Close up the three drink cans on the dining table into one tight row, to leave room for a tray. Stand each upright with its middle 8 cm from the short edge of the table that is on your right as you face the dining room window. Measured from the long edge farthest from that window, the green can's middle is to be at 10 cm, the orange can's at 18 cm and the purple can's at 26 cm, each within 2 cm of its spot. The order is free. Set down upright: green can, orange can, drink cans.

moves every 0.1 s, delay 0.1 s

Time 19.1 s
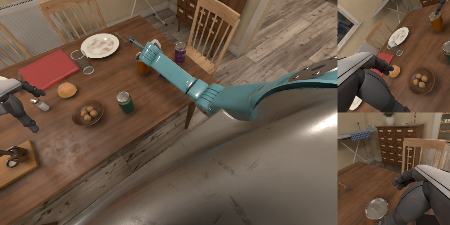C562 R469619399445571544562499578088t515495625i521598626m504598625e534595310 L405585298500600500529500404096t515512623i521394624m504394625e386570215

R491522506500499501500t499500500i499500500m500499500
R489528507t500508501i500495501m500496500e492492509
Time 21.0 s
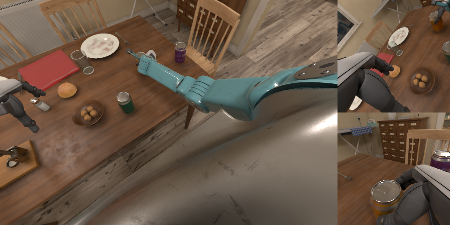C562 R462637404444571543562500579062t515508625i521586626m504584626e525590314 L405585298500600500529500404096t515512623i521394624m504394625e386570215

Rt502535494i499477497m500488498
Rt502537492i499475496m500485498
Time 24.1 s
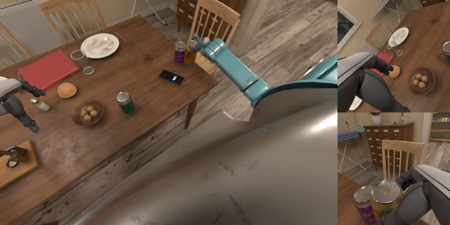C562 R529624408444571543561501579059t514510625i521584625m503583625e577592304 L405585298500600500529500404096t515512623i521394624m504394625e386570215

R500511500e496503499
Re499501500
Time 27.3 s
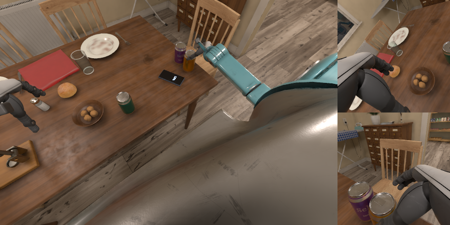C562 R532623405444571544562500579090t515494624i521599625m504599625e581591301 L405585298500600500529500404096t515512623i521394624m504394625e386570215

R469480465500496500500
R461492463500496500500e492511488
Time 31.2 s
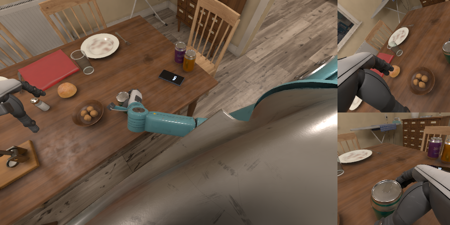C562 R448637338435571528539500592075t515502624i521592626m504592625e541605289 L405585298500600500529500404096t515512623i521394624m504394625e386570215

Rt500511500i500489500m500489500
Rt500511500i500494500m500498500
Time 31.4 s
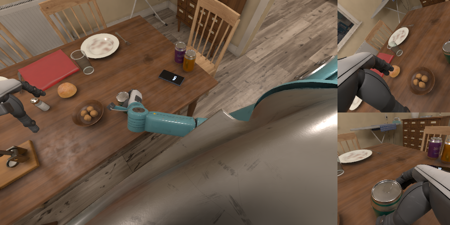C562 R448637338435571528539500592063t515508624i521586626m504585625e541605289 L405585298500600500529500404096t515512623i521394624m504394625e386570215

Rt501525497i500486499m500495499
Rt502537493i499479497m500491498
hold
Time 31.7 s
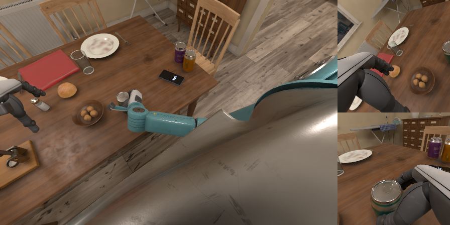C562 R448637338435571528539500592060t515509625i521584626m504584626e541605289 L405585298500600500529500404096t515512623i521394624m504394625e386570215

Rt503537491i499475496m500487497
hold
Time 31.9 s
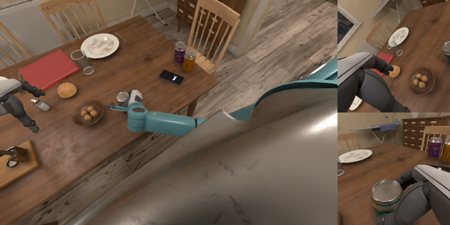C562 R448637338435571527539500592059t515510625i521584626m504584625e541605289 L405585298500600500529500404096t515512623i521394624m504394625e386570215

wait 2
R500489500
R502478501
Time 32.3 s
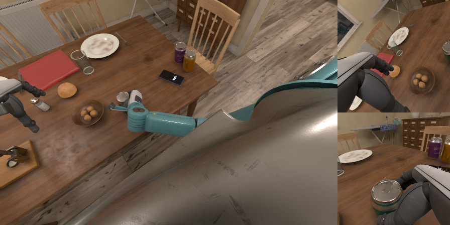C562 R448637338435571528539500592059t515510624i521584626m504584625e541605289 L405585298500600500529500404096t515512623i521394624m504394625e386570215

R511468507500501501500e509497509
R524465514e518496514
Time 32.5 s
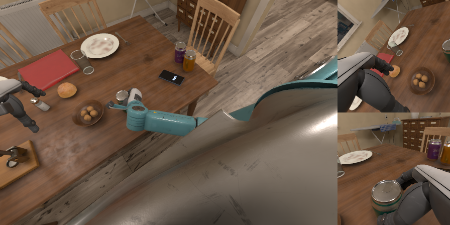C562 R448633338435571527539500592059t515510624i521584626m504584625e542605289 L405585298500600500529500404096t515512623i521394624m504394625e386570215

R535471521500502500500e527495514
R542481524500503500500e533494512
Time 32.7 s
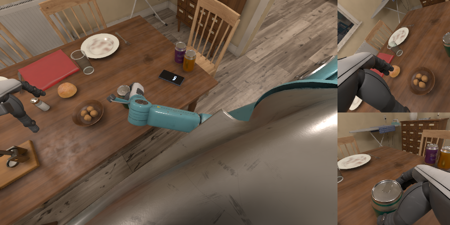C562 R453625341435571528540500592059t515510624i521584626m504584625e545604292 L405585298500600500529500404096t515512623i521394624m504394625e386570215

R546488526501505500500e537492511
R547493527501505500500
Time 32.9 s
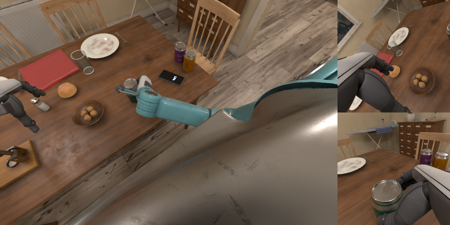C562 R462621346436571529542500591059t515510624i521584626m504584625e552603295 L405585298500600500529500404096t515512623i521394624m504394625e386570215

R547496528500504500500
R548498528500504500500e539486507
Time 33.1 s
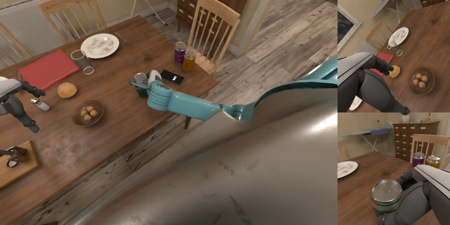C562 R472620352437571532545500589059t515510624i521584626m504584625e560601297 L405585298500600500529500404096t515512623i521394624m504394625e386570215

R548499527500505500500e539483507
R548499527501505500500e537481506
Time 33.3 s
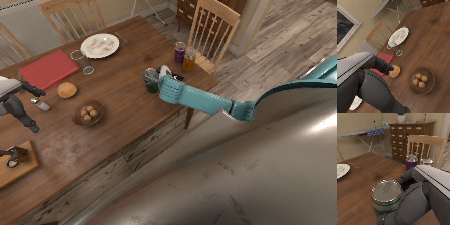C562 R482619358438571533547500588059t515510624i521584626m504584625e569598298 L405585298500600500529500404096t515512623i521394624m504394625e386570215

R547498527501505500500e535479504
R547499527500505500500e534478504
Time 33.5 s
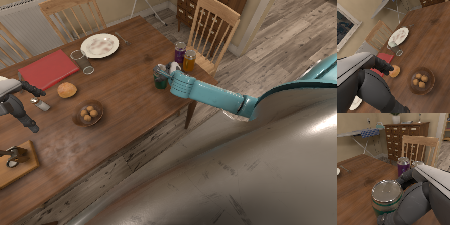C562 R492619364439571536551500586059t515510624i521584626m504584625e577594299 L405585298500600500529500404096t515512623i521394624m504394625e386570215

R548499527500505499500e532476503
R548500527500505499500e530475502
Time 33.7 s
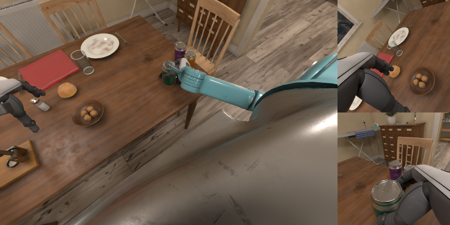C562 R502619370440570538553500585059t515510624i521584626m504584625e584589300 L405585298500600500529500404096t515512623i521394624m504394625e386570215

R548499528500505500500e527475502
R548499527500504500500e525475501
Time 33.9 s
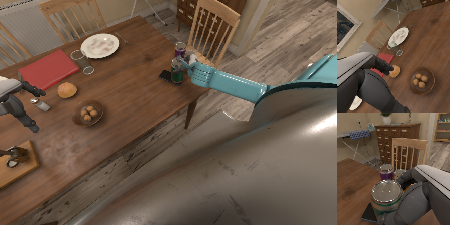C562 R513620375442571540556500583059t515510624i521584626m504584625e591584301 L405585298500600500529500404096t515512623i521394624m504394625e386570215

R547501527501504500500e522476501
R546504526501504499500
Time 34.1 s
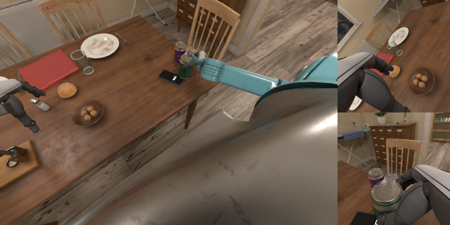C562 R523619381443571541559500581059t515510624i521584626m504584625e596579301 L405585298500600500529500404096t515512623i521394624m504394625e386570215

R540510522500503499500
R531516517500502500500
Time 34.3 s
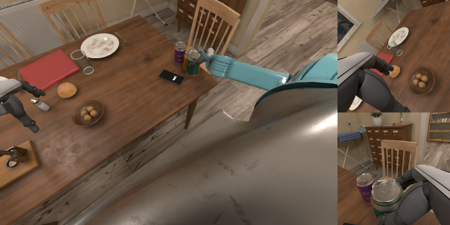C562 R533620387444571543561500579059t515510624i521584626m504584625e600574301 L405585298500600500529500404096t515512623i521394624m504394625e386570215

R517518510
R507517503
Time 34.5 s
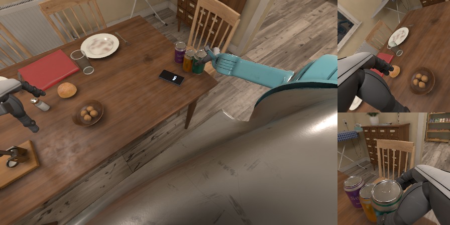C562 R540624391444571544562500579059t515510624i521584626m504584625e601573300 L405585298500600500529500404096t515512623i521394624m504394625e386570215

R501509500
R500503499
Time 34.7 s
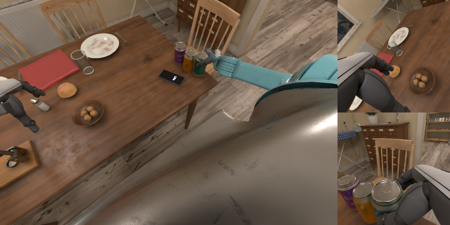C562 R541628392444571544562500579059t515510624i521584626m504584625e600575300 L405585298500600500529500404096t515512623i521394624m504394625e386570215

hold
R500499500t505537492
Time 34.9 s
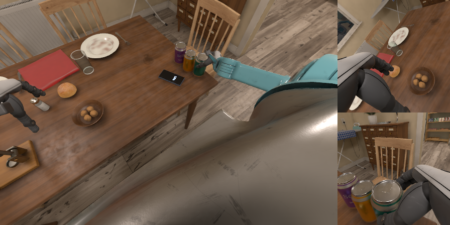C562 R541629392444571544562500578059t515510624i521584626m504584625e600576299 L405585298500600500529500404096t515512623i521394624m504394625e386570215

R500500500
R500506500
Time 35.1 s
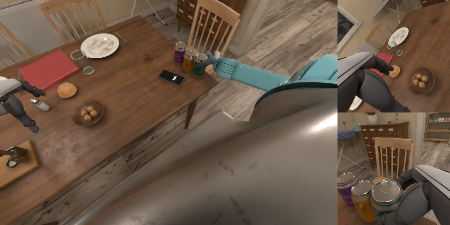C562 R541629392445571544562500578059t515510624i521584626m504584625e599576299 L405585298500600500529500404096t515512623i521394624m504394625e386570215

R500512500e495506500
R500515499e494507499
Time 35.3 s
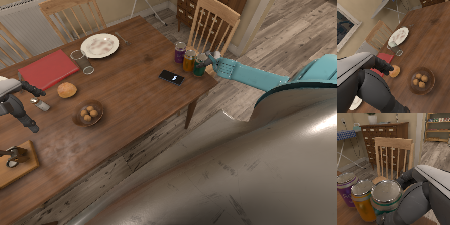C562 R541630392445571544562500578059t516510624i521584626m504583625e599577299 L405585298500600500529500404096t515512623i521394624m504394625e386570215

R500514499e494507498
R500510499
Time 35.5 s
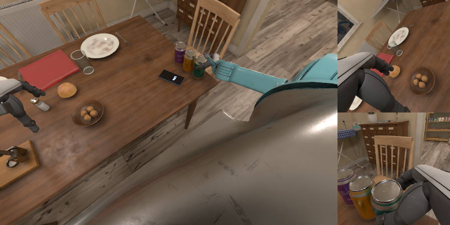C562 R541633392445571544562500578059t516510624i521584626m504583625e598578299 L405585298500600500529500404096t515512623i521394624m504394625e386570215

R500507499
R500503500
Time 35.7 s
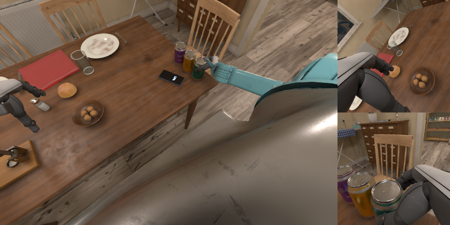C562 R541636392445571544562500578059t516510624i521584626m504583625e596580298 L405585298500600500529500404096t515512623i521394624m504394625e386570215

R500500500
Rt502537492
